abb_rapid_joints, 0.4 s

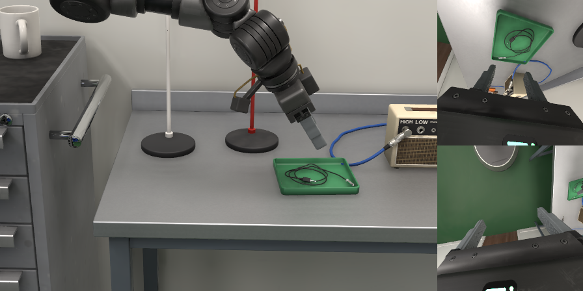R joints 121 -10 -103 88 -72 31 -170, 450 72 469, 0 0 -100, 0 100 0, 110. L joints 16 47 -20 83 -40 -49 69, 559 529 109, 49 23 -84, -17 97 17, 60. Torso joints 917. Camera 402 -658 579, -1 92 -39, 100 1 1
T_ROB_R: MoveAbsJ [121.4,-10.2,-102.7,88.3,-72.1,31.4,-170.1], vmax, fine, tool0;
T_ROB_R: g_MoveTo 110.0;
T_ROB_L: MoveAbsJ [16.3,47.3,-19.9,83.3,-40.2,-49.2,69.3], vmax, fine, tool0;
T_ROB_L: g_MoveTo 59.9;
Set_torso [917.0];

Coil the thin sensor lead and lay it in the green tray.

T_ROB_R: MoveAbsJ [121.4,-10.2,-102.7,88.4,-72.1,31.4,-170.0], vmax, fine, tool0;
T_ROB_L: MoveAbsJ [14.5,47.9,-21.0,86.8,-35.6,-50.1,69.1], vmax, fine, tool0;
